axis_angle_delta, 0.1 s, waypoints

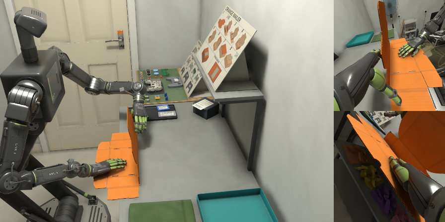R 316 -115 711, 38 14 -91, 72 57 39, 29, tips 56 103 74, 27 143 97, 5 152 103, -17 145 97, -40 123 85. L 423 102 860, -34 -28 -90, -35 93 -15, 96, tips 15 27 113, 20 -125 110, 4 -125 111, -12 -125 110, -29 -119 90. Base. Camera 573 -1377 1850, 2 86 -52, 100 -3 -1

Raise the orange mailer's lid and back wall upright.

right position: -0.5 -0.4 -1.7; rotation: -0.77 0.64 -0.02 3.9; gripper: 1.4; thumb: 0.4 -0.3 0.2; index: 0.2 -1.5 1.4; middle: 0.3 -1.1 1.1; ring: 0.1 -0.2 0.1; little: 0.0 0.0 0.0
left position: 0.4 -0.6 0.4; rotation: 0.28 -0.72 -0.63 13.6; thumb: 0.1 -2.3 1.1; index: 0.1 1.3 0.7; middle: 0.0 0.8 0.3; ring: 0.0 0.4 0.2; little: 0.0 0.0 0.0
base: 0.0 0.0 0.0
